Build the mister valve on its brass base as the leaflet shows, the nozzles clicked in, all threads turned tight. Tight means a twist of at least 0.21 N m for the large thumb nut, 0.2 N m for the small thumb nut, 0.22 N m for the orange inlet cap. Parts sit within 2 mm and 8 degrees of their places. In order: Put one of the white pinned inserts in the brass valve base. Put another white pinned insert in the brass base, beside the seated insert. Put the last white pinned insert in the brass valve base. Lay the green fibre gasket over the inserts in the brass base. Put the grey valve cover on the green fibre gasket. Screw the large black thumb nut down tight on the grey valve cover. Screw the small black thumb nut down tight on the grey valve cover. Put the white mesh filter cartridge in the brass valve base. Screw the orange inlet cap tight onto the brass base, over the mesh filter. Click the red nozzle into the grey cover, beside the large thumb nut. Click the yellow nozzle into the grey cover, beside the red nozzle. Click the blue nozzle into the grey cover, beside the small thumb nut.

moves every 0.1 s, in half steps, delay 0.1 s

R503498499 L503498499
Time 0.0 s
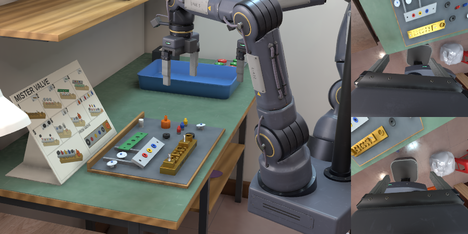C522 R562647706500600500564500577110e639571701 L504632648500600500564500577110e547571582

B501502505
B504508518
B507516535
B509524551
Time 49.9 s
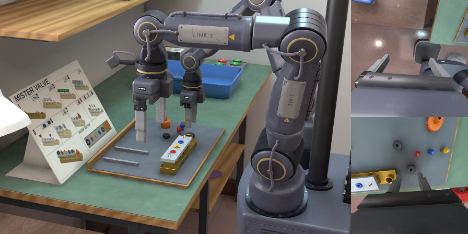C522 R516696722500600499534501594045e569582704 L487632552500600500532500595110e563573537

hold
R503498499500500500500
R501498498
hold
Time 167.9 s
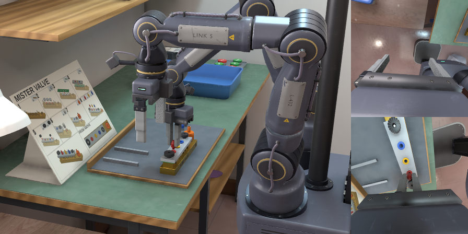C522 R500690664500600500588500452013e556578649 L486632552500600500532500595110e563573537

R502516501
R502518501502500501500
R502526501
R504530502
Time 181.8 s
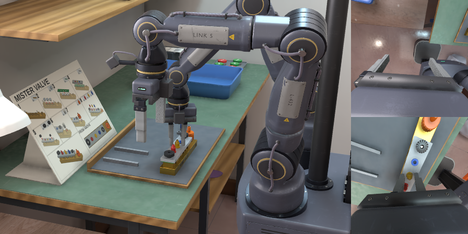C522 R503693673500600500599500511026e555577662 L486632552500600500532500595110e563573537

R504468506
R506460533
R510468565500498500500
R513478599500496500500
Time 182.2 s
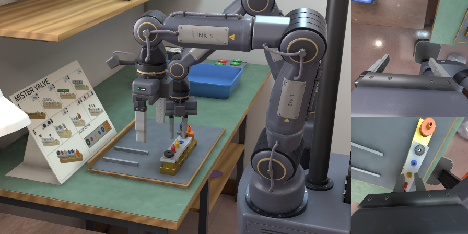C522 R504687679500600500599500511026e560574666 L487632552500600500532500595110e563573537

R515490616500494500500
R517498626
R517502626500496500500e487514551
R517506626500494500500
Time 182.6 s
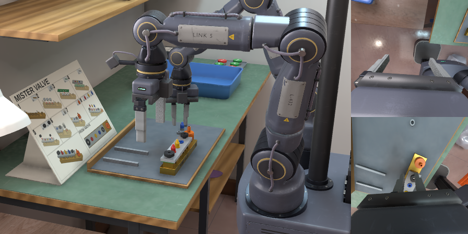C522 R506686700500600500599500514026e560575675 L486632552500600500532500595110e563573537

R517512626
R517516622500496500500
R516520617502496501500
R512524596502496501500
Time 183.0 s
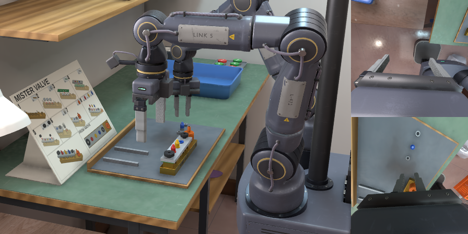C522 R508688726500600499598500518026e556579687 L486632552500600500532500595110e563573537

R509526577
R507524551
R507518531
R504510512
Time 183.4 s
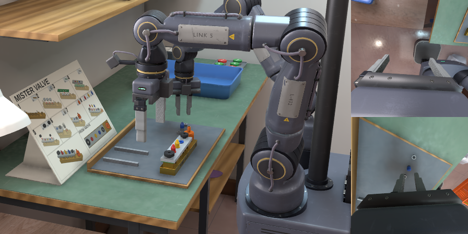C522 R510694740500600500598500519026e552586696 L487632552500600500532500595110e563573537

hold
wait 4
R501498498
hold
hold
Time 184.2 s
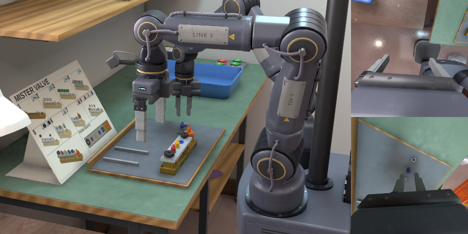C522 R510695741500600500598500519026e551587697 L487632552500600500532500595110e563573537

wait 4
R500506500
R498514499
R496526498
R499536497
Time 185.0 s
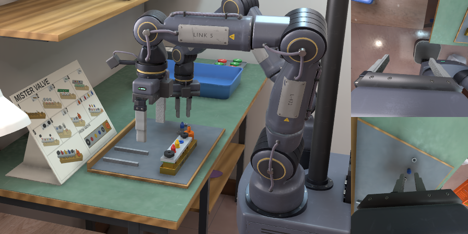C522 R509697741500600500598500519026e550587697 L487632552500600500532500595110e563573537

R501542498
R503538499
R503524499
hold
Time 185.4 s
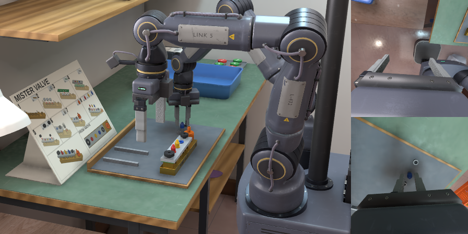C522 R509705741500600500598500519026e547591699 L486632552500600500532500595110e563573537

hold
R500498500500500500474
hold
hold
hold
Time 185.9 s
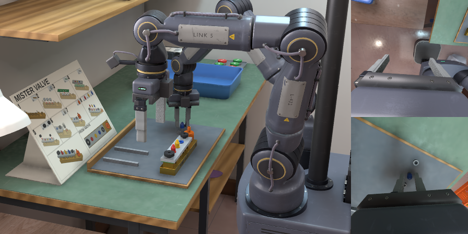C522 R509705741500600500598500519026e546592699 L487632552500600500532500595110e564573537

hold
hold
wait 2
R503488499
R503474499
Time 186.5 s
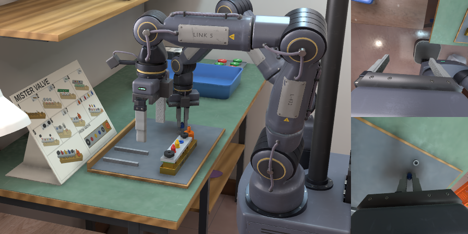C522 R509705741500600500598500519013e546592699 L487632552500600500532500595110e563573537

R502456494
R502442486
R498430458
R496428427498504499500
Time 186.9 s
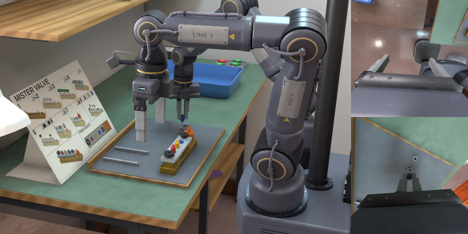C522 R509695739500600500598500519013e550587697 L487632552500600500532500595110e563573537

R496438399
R496456384500506500500
R496472375
R495484372501506498500
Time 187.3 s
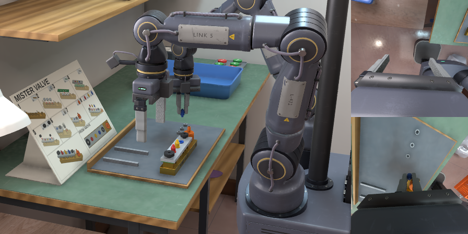C522 R508684719499600500599501516013e558578686 L487632552500600500532500595110e563573537

R492496373
R494504378498504499500
R496512394497504501500
R498516415
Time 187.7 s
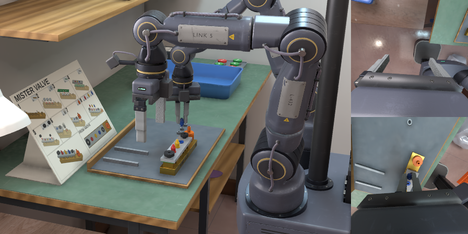C522 R507684693500600500599500513013e562574674 L486632552500600500532500595110e563573537

R499516445500502500500e488502467
R500514468
R502508486
R502504494
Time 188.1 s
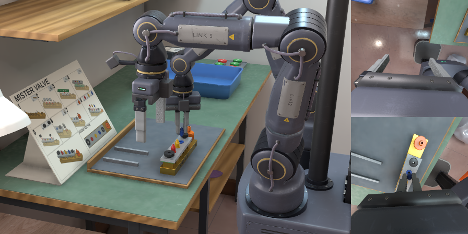C522 R507687683500600500599500511013e561574668 L486632552500600500532500595110e563573537

hold
hold
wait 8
R500508500
R499516502499502502500
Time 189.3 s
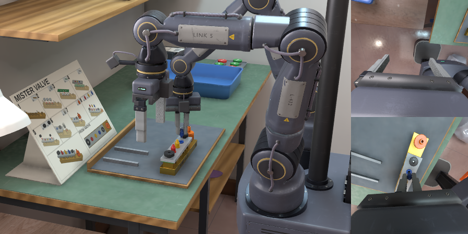C522 R507688683500600500599500511013e560574667 L486632552500600500532500595110e563573537

R499518502
R502516501
R503516499
R503516499
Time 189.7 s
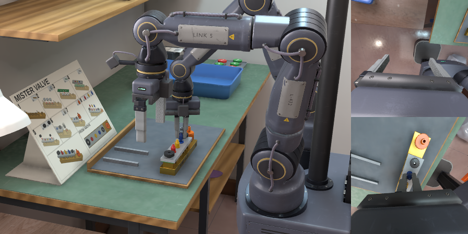C522 R506691683500600500599501511013e558575667 L486632552500600500532500595110e563573537

R503520499
R502526501
R502528501
R502526501
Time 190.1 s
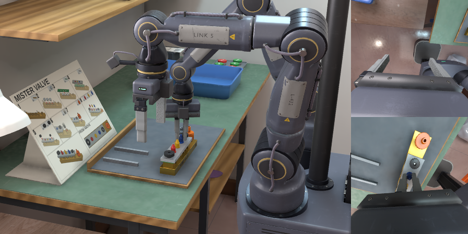C522 R506693683499600500599501511013e556576668 L487632552500600500532500595110e563573537

R502526501
R502522501
R502512501
R502502501
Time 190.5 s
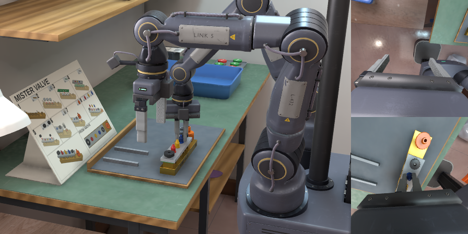C522 R506694682499600500599501511013e555576668 L487632552500600500532500595110e563573537

R502500501
hold
hold
R502498501
R502496501
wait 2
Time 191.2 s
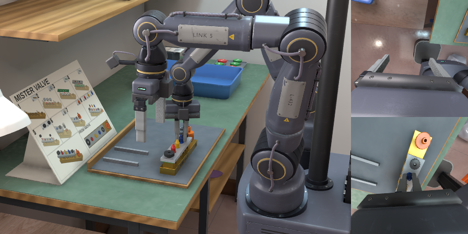C522 R506694682500600500599500511013e556576667 L486632552500600500532500595110e563573537

hold
R502496501500500500513
hold
hold
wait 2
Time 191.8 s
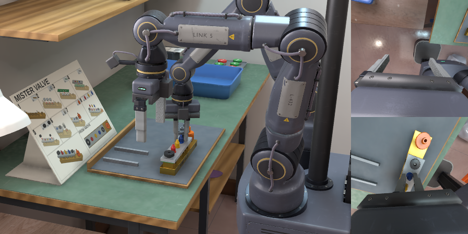C522 R506693683500600500599501511026e556576668 L486632552500600500532500595110e563573537

hold
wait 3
R502484501
R502464501500498500540
R503434499500492500540
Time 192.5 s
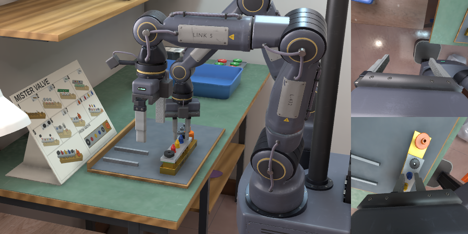C522 R506691683500600500599500511026e557576667 L486632552500600500532500595110e563573537

R506410496500482500540
R511390494500458500540
R518390488500430500540
R521410485500410500540
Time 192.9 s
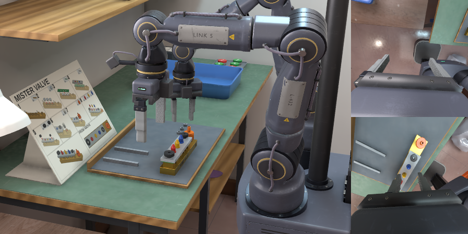C522 R508670681500600500593501538059e574570672 L487632552500600500532500595110e563573537

R525436482500402500540
R522464483501410498536
R519482486501428498500
R515494489500450500500
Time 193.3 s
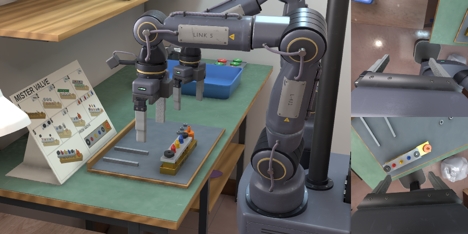C522 R512661678500600500558500582109e582569678 L487632552500600500532500595110e563573537

R512500492500470500500
R508502497500486500500
R504502500500494500500
hold
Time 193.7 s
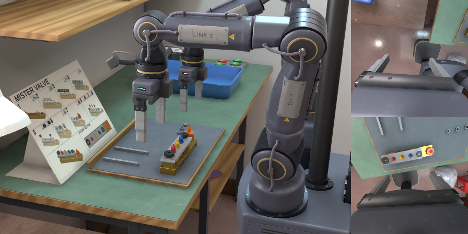C522 R514661677500600500541500591110e584569680 L486632552500600500532500595110e563573537

hold
hold
hold
hold
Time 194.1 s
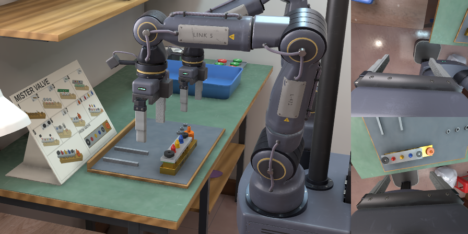C522 R514661677500600500540500592110e584569680 L486632552500600500532500595110e563573537

R503498499
hold
hold
hold
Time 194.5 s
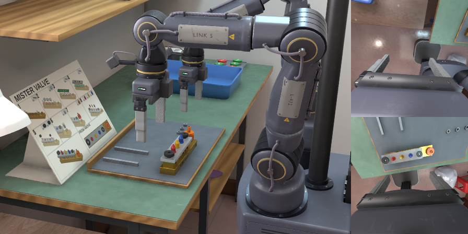C522 R514661677500600500540500591110e584569680 L486632552500600500532500595110e563573537

hold
hold
hold
hold
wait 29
done
